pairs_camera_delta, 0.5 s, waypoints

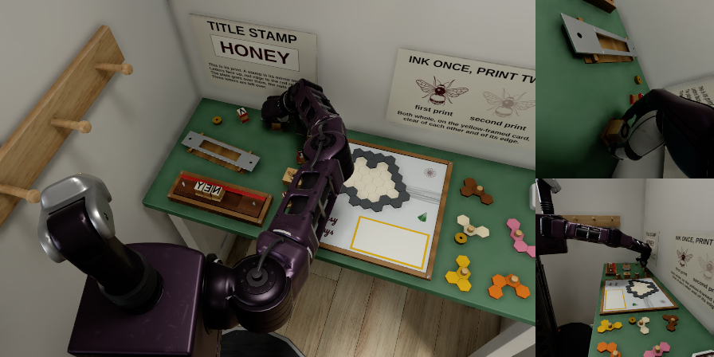R 24 -159 1245, 16 22 96, -98 -10 18, 22, tips 13 15 105, 13 62 106, 6 37 62, -9 34 55, -18 33 50. Base. Camera 980, -10 -54 -84

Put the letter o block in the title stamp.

position x=+0 y=+0 z=+0 rotation rx=+0.1 ry=+0.0 rz=+0.0 grip=-22 thumb thumb_x=+0 thumb_y=+7 thumb_z=+0 index index_x=+1 index_y=-11 index_z=+0 middle middle_x=+0 middle_y=+0 middle_z=+0 ring ring_x=+0 ring_y=+0 ring_z=+0 little little_x=+0 little_y=+0 little_z=+0 | base forward=+0 left=+0 turn_left=+0.0
